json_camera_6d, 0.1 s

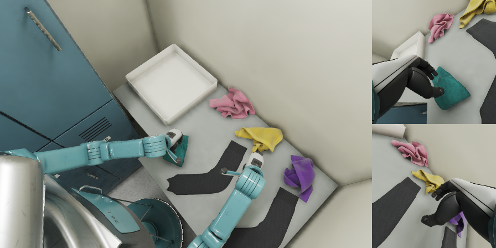R 249 172 832, 7 43 90, 57 -76 31, 60, tips 15 9 124, 21 84 125, 4 84 125. L -43 97 903, 3 52 85, -39 79 -47, 36, tips 15 -21 125, 21 -72 125, 4 -72 125. Base. Camera 1744, -7 -43 -90
{"right": {"position": [0.249, 0.172, 0.832], "rotation": [-0.816, -0.496, 0.298, 0.574, -0.756, 0.315], "gripper": 0.060, "thumb": [0.015, 0.009, 0.124], "index": [0.021, 0.084, 0.125], "middle": [0.004, 0.084, 0.125]}, "left": {"position": [-0.043, 0.097, 0.903], "rotation": [0.921, 0.316, -0.229, -0.389, 0.792, -0.470], "gripper": 0.036, "thumb": [0.015, -0.021, 0.125], "index": [0.021, -0.072, 0.125], "middle": [0.004, -0.072, 0.125]}, "base": [0.000, 0.000, 0.000]}

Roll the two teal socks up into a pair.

{"right": {"position": [0.249, 0.172, 0.832], "rotation": [-0.816, -0.495, 0.298, 0.574, -0.756, 0.315], "gripper": 0.059, "thumb": [0.015, 0.010, 0.124], "index": [0.021, 0.084, 0.125], "middle": [0.004, 0.085, 0.125]}, "left": {"position": [-0.048, 0.111, 0.899], "rotation": [0.913, 0.337, -0.230, -0.403, 0.836, -0.373], "gripper": 0.036, "thumb": [0.015, -0.021, 0.124], "index": [0.021, -0.073, 0.125], "middle": [0.004, -0.072, 0.125]}, "base": [0.000, 0.000, 0.000]}
